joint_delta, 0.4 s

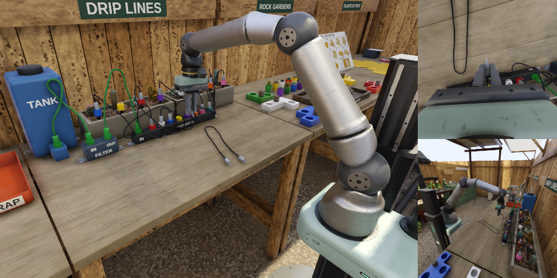R joints 76 31 -6 75 7 76 15, 152 -564 132, 6 5 -100, 99 -15 5, 12. Torso joints 383. Camera 695 148 495, -58 -66 -48, -75 66 2

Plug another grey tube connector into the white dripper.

R549422493569458267412488
